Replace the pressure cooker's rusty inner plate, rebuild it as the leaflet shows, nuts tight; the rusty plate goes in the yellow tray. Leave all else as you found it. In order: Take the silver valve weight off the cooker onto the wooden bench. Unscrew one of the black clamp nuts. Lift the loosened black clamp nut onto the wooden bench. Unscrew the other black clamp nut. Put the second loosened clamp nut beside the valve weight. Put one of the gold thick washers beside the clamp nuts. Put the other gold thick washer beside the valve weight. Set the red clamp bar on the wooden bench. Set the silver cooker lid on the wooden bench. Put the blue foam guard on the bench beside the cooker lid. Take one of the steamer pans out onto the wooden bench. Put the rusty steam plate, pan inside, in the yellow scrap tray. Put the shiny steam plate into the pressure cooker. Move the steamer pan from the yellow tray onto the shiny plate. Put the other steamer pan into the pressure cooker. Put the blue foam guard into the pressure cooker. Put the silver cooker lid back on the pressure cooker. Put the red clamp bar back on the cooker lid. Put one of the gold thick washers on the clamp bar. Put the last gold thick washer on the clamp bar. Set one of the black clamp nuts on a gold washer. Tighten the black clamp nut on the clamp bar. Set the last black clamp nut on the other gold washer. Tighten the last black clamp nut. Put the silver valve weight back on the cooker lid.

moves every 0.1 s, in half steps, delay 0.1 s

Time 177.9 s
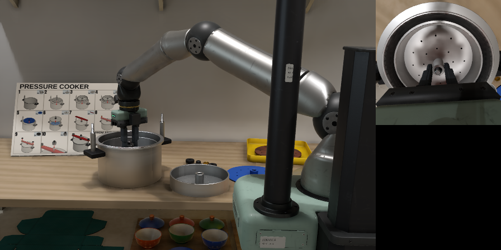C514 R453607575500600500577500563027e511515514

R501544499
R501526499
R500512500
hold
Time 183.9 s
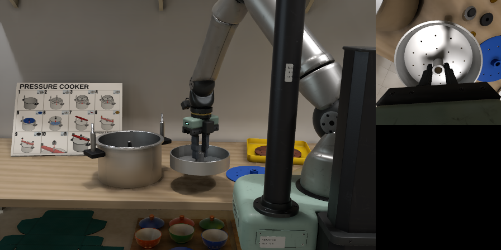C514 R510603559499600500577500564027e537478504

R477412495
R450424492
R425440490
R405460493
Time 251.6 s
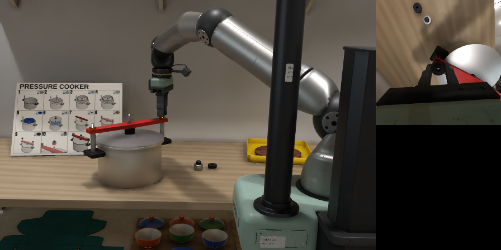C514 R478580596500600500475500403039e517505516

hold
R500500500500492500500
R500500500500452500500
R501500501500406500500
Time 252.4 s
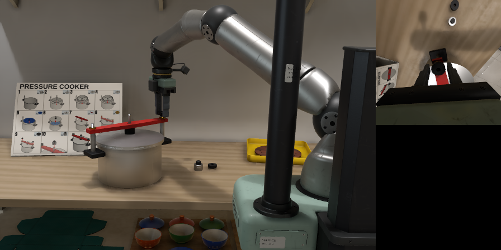C514 R478580595500600500563500422040e520503518

R501500501500382500500
R500500500500382500500
R500500500500384500500
R500500500500384500500
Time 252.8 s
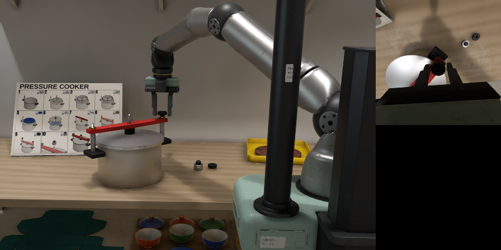C514 R478580596500600500600500500040e525501521

R500500500500384500500
R500500500500384500500
R500500500500384500500e513498509
R500500500500384500500
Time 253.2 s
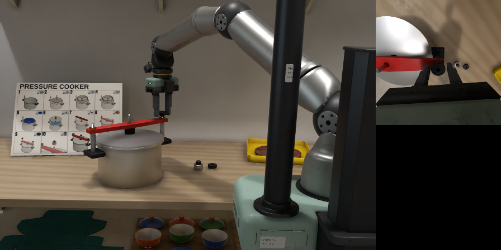C514 R478580596500600500563500578040e529500524

R499500499500382500500
R500500500500384500500
R500500500500384500500
R500500500500382500500
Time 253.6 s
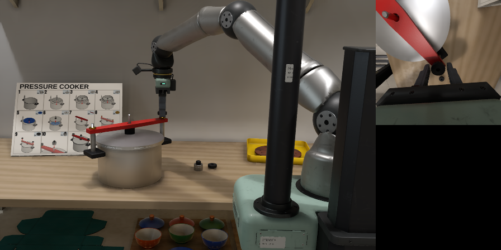C514 R478580596500600500479500598040e533500527

R501500501500384500500
R500500500500384500500
R499500499500384500500
R500500500500384500500
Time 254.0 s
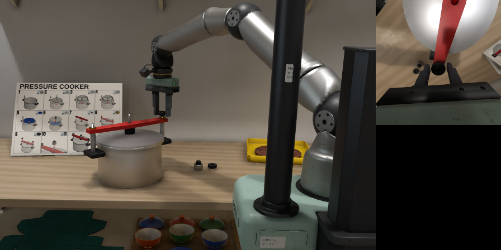C514 R478580596500600500410500545040e537501531

R501500501500382500500
R500500500500392500482
R499500499500434500500
R501500499500478500500
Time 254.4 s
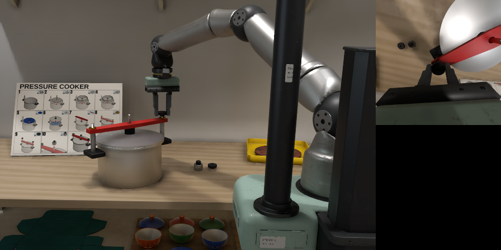C514 R478580596500600500406500465030e541502534

hold
R501500499500508500500
R501502499500550500500e488494489
R501502499500594500500
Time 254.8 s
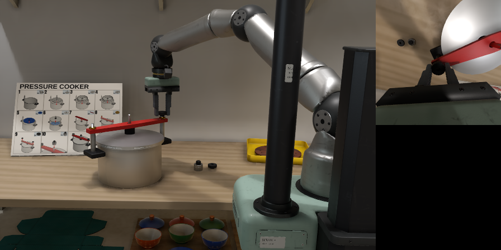C514 R478580596500600500405500468030e541502534

R501502499500614500500
R500502500501618501500
R500502500501618501500
R500502500501620501500
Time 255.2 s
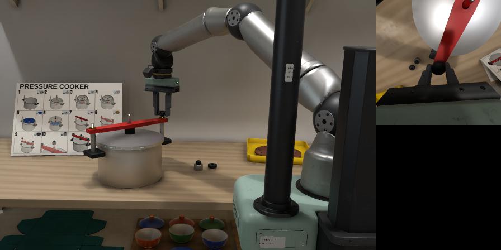C514 R478580596500600500413501550030e538501531

R500502500501620501500
R500502500501618501500
R500502500500618500500
R500502500501618499500
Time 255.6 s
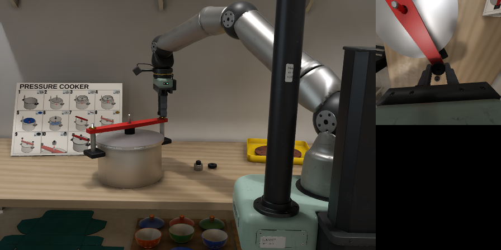C514 R478580596500600499485501599030e534500528

R499502501501618499500e475502480
R499502501501616499500
R499502501501616499500
R499502501501616499500
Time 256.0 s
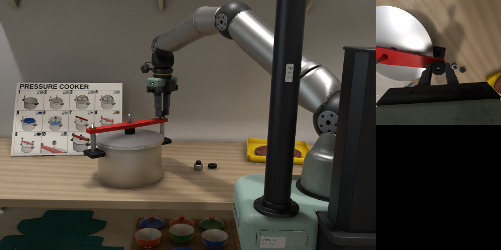C514 R478580595500600499568501574030e530500524

R499502501501616499500
R499502501501618499500
R500502503501618499500
R500502503499616499500
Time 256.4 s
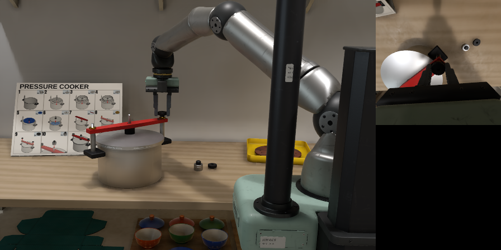C514 R478580595500600500600500493030e526501521

R501502501499616499500e475512485
R501502501499618499500
R501502501499618499500
R501502501499616499500
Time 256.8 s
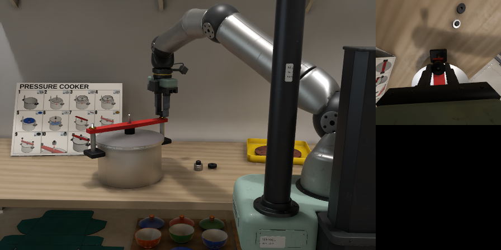C514 R478580595499600500557500418030e521503518

R501502501499616499500
R501502501499610499500
R503502500499568499500
R503502500499524499500
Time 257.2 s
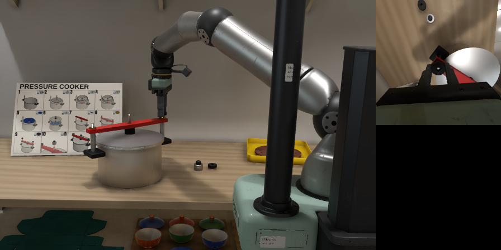C514 R478580596500600501479501402030e518505516

hold
hold
R503502500499498499510
hold
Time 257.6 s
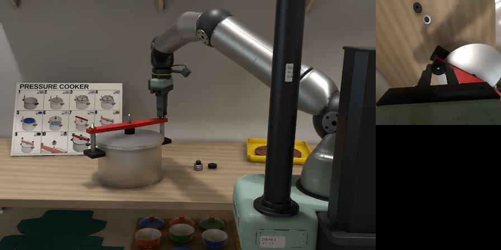C514 R478580596500600501475501403030e517505515

hold
R500498500499500501500
R499498499500492500500
R500500500500450500500
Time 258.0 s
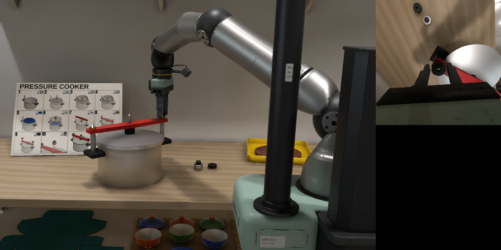C514 R478580596500600500476500403040e517505516

R497500500500406500500
R500500500500388500500e514492508
R500500500500384500500
R500500500500384500500
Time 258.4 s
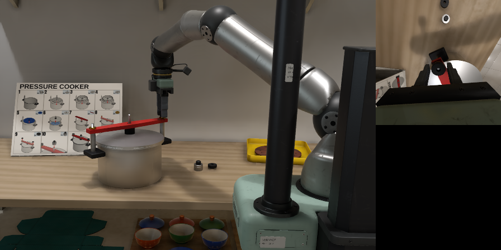C514 R478581595500600500544500410040e520504517

R500498500500384500500
R500500500500382500500
R500500500500382500500
R500500500500384500500
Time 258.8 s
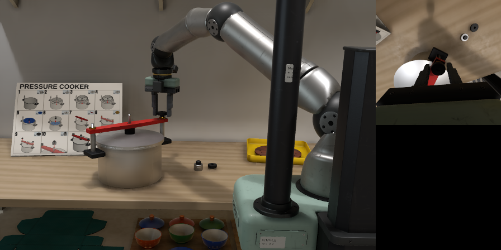C514 R478581596500600500598500478040e524502520

R500500500500384500500e513498512
R500500500499384499500
R499500499499384499500
R501500501500384500500
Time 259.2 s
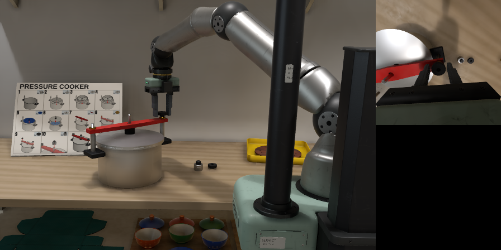C514 R478581595500600500578500562040e528501523

R500500500500384500500
R500500500500382500500
R500500500500382500500
R500500500500384500500
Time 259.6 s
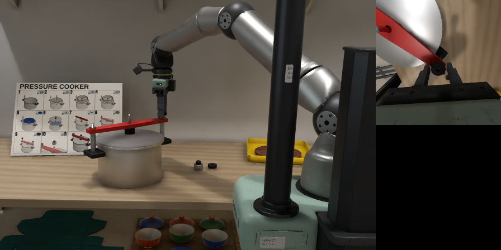C514 R478580596500600500501500600040e532500526

R500500500500384500500
R500500500500384500500
R500500500500384500500e515500511
R500502500500384500500
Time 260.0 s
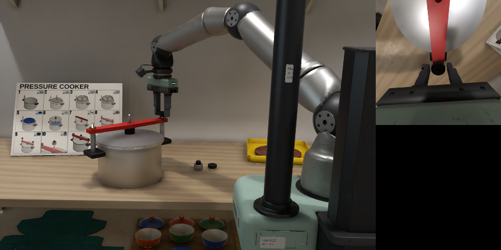C514 R478580596500600500423500563040e536501530

R500502500500384500500
R501500501500382500500
R500498500500392500482
R500500500500434500500
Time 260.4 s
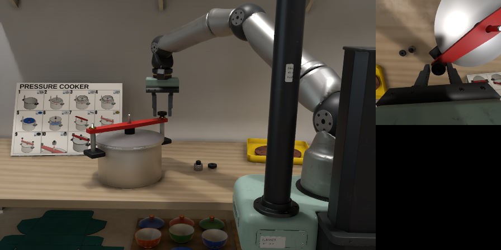C514 R478581596500600500402500480034e540501533

R500500500500478500500
hold
R500500500500508500500
R500500500500550500500
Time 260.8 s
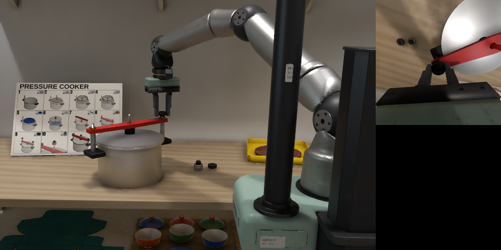C514 R478580596500600500407500462030e541502534

R500500500500594500500
R500500500500614500500
R500500500500616500500
R500500500500616500500
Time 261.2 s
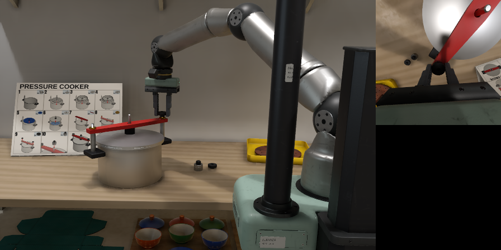C514 R478581596500600500405500531030e539501532

R499500499500616500500e477496481
R499500499500616500500
R499500499500616500500
R500500500500618500500
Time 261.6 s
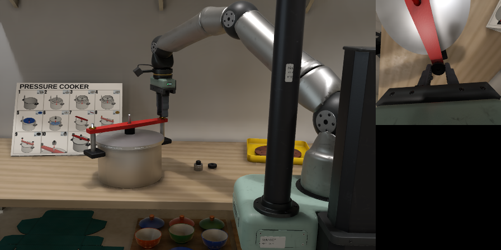C514 R478581596500600500464500593030e534500528

R499500501500618500500
R499500501500616500500
R499500501501616501500
R499500501500616500500
